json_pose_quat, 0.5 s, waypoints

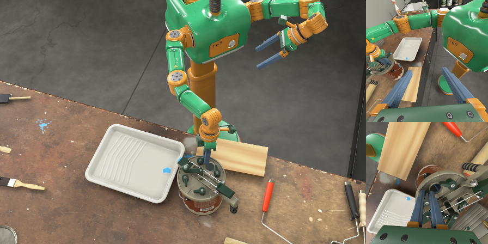R 501 -272 217, 12 -17 -98, 95 -27 16, 12. L 314 48 421, -30 -68 -67, -87 48 -9, 80. Camera 1051 -520 1492, -49 16 -85, 42 90 -7
{"right": {"position": [0.501, -0.272, 0.217], "rotation": [0.104, 0.798, 0.594, -0.002], "gripper": 0.012}, "left": {"position": [0.314, 0.048, 0.421], "rotation": [0.328, 0.450, -0.795, 0.241], "gripper": 0.080}}

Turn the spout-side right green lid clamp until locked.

{"right": {"position": [0.506, -0.273, 0.212], "rotation": [0.106, 0.844, 0.526, -0.003], "gripper": 0.000}, "left": {"position": [0.315, 0.047, 0.421], "rotation": [0.329, 0.451, -0.794, 0.240]}}
